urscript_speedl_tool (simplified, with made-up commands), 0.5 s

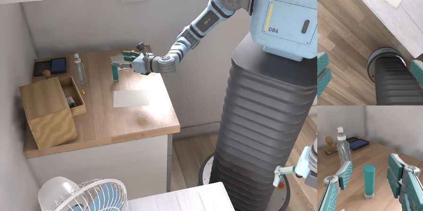R -157 733 1081, -81 24 54, 55 0 83, 58. L 355 690 417, 0 100 0, -85 0 53, 120. Camera 862, 0 68 74, 100 0 0

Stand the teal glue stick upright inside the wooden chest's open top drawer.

right: speedl(in_tool([-0.073, -0.002, 0.074, 0.00, 0.00, 0.00]), a=5)
right: rq_move(132)
left: speedl(in_tool([0.000, 0.000, 0.000, 0.00, 0.00, 0.00]), a=5)
left: rq_move(0)
